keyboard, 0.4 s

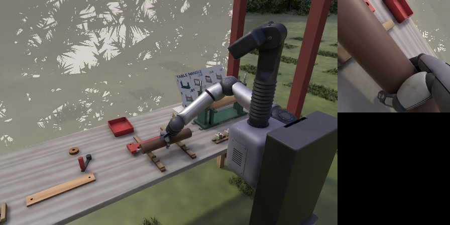R -36 728 1001, 0 100 0, -51 0 86, 20, tips 14 20 102, 18 56 103, 5 49 103, -10 55 101. Base. Camera 771, -1 47 88, 100 3 0

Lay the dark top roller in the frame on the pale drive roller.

> d29 r100 w8 x15 index 0 1 1
